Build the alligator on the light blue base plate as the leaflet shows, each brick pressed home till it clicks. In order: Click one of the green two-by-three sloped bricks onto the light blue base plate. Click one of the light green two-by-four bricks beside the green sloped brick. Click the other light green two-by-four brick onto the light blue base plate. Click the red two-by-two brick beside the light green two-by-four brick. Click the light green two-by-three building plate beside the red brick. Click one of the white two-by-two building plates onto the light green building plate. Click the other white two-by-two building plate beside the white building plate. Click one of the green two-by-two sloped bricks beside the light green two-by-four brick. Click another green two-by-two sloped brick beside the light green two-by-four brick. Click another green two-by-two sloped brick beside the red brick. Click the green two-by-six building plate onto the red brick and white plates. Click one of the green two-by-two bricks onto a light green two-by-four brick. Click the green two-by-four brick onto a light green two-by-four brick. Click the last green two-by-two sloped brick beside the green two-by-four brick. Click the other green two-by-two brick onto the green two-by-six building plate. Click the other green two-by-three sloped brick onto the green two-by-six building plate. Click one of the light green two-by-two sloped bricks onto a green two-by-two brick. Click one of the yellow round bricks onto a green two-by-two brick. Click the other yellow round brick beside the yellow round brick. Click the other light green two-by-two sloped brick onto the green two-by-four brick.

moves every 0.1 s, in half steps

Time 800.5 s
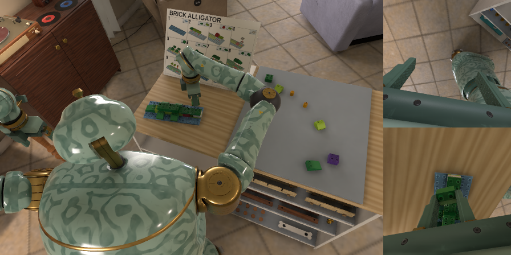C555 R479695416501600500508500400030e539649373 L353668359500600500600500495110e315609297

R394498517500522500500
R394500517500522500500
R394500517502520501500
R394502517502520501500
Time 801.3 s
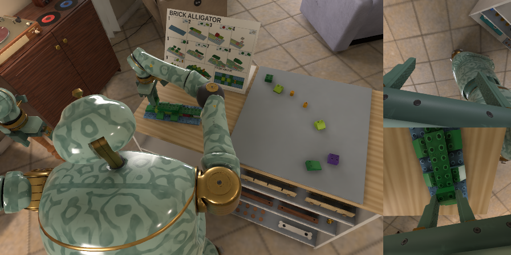C555 R437698423501600499478500402030e498651383 L353668359500600500600500495110e315609297

R474532506502506501500
R493530503
R503516499
hold
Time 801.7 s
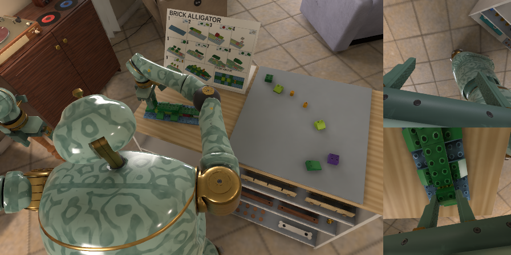C555 R435703424501600500477500403030e494655383 L353668359500600500600500495110e315609297

R500498500
hold
R501500498
R507504497
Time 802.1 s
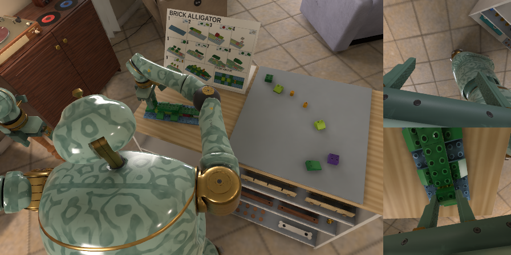C555 R435703423501600500477500403030e494655383 L353668359501600500600499495110e315609297

R511510498
R508510498
R504506498
R501502498
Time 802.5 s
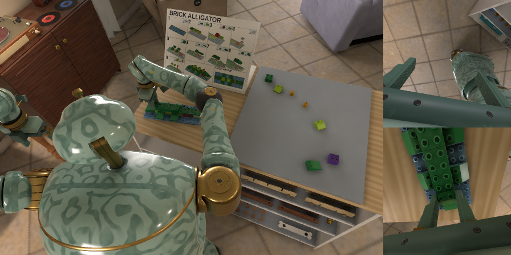C555 R437705423501600500477500403030e496656383 L353668359501600500600499495110e315609297

R502502501
R500502500
R498504499
R498512499
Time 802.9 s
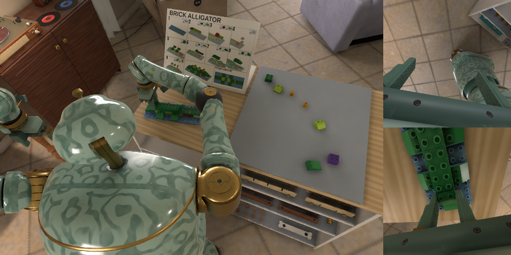C555 R437706424501600500476500403030e496656383 L354668359500600500600500495110e315609297

R498518499
R500516500
R500514500
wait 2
R498508499
